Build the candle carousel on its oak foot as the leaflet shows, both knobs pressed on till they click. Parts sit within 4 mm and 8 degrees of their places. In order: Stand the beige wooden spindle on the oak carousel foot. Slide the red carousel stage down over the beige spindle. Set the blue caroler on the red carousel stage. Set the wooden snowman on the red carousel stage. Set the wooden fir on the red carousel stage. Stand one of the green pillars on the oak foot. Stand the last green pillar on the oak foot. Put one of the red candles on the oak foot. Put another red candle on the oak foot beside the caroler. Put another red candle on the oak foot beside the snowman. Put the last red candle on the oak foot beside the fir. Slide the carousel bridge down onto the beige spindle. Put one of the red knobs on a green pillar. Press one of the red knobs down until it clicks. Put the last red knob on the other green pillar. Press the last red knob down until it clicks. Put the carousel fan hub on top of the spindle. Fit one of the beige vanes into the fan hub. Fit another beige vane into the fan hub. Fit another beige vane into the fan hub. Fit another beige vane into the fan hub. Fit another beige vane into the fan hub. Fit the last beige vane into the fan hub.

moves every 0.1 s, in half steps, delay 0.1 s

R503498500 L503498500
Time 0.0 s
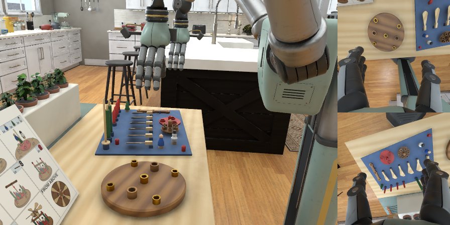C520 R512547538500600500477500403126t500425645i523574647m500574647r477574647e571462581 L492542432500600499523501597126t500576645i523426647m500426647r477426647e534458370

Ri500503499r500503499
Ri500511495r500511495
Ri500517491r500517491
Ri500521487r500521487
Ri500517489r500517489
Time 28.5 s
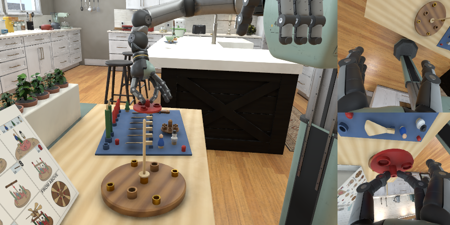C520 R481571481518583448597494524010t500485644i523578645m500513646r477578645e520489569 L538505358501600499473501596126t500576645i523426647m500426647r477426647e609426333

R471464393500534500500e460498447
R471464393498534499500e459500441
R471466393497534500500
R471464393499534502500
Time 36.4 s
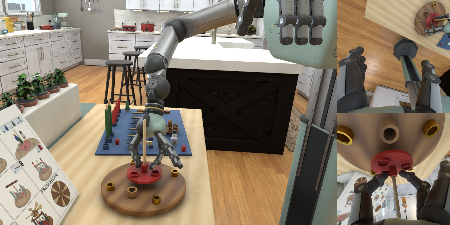C520 R485602422489582444595493470024t500479644i523600631m500520646r477600631e506514532 L538505358501600500473501596126t500576645i523426647m500426647r477426647e609426333

R503482512t500496500i500501499m500503500r500501499
R505468524t500498500i500503497m500501500r500503497
R508458539502500501500
R511458554503496500500e503464545
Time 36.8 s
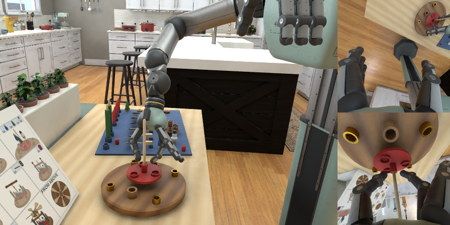C520 R486597426488582444595493470028t500476644i523600632m500522646r477600632e506512535 L538505358501600500473501596126t500576645i523426647m500426647r477426647e609426333

R514474581507490498500
R517496603510486497500
R518508615512484497500
R518512615512482497500
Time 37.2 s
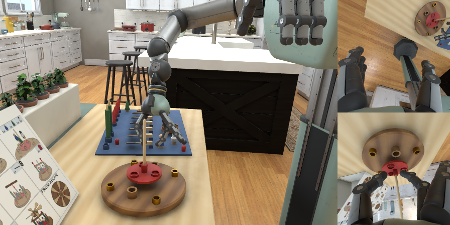C520 R489593445493585448597493477028t500476644i523600631m500522646r477600631e509505548 L538505358501600500473501596126t500576645i523426647m500426647r477426647e609426333

R520514616514482498500
R519514613513482500500e531474554
R517512609513482500500
R516510601511484499500
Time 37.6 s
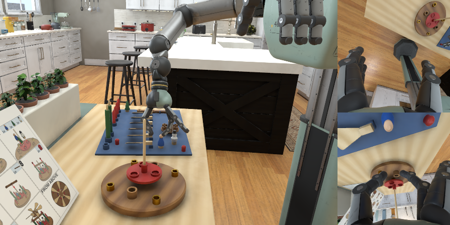C520 R493596470500590456599494489028t500476644i523600631m500522646r477600631e517500562 L538505358501600500473501596126t500576645i523426647m500426647r477426647e609426333

R514508581508488499500
R511508561507492500500
R507508533
R504508511503498500500
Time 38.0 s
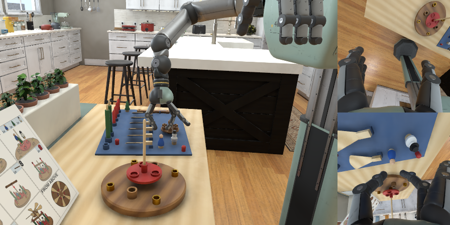C520 R495599486504592462600495497028t500476644i523600631m500522646r477600631e523497571 L538505358501600499473501596126t500576645i523426647m500426647r477426647e609426333

hold
hold
hold
hold
R500512500
